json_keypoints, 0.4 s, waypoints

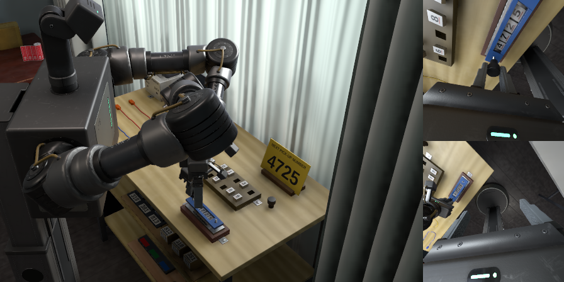R 371 -108 332, 0 0 -100, 0 -100 0, 110. L 353 148 101, -16 16 -97, -69 -72 0, 26. Base. Camera 374 -1055 1164, 3 81 -59, 100 -3 0
{"right": {"points": [371.2, -108.2, 452.4, 371.1, -43.2, 332.4, 371.2, -173.2, 332.3]}, "left": {"points": [372.4, 128.8, 218.1, 337.0, 130.8, 101.1, 369.2, 164.3, 101.1]}, "base": [0.0, 0.0, 0.000]}

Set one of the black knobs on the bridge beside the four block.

{"right": {"points": [371.7, -107.5, 451.9, 371.7, -42.5, 331.9, 371.7, -172.5, 331.9]}, "left": {"points": [373.9, 129.7, 210.0, 346.7, 140.6, 93.2, 360.4, 155.2, 93.1]}, "base": [0.0, 0.0, 0.001]}
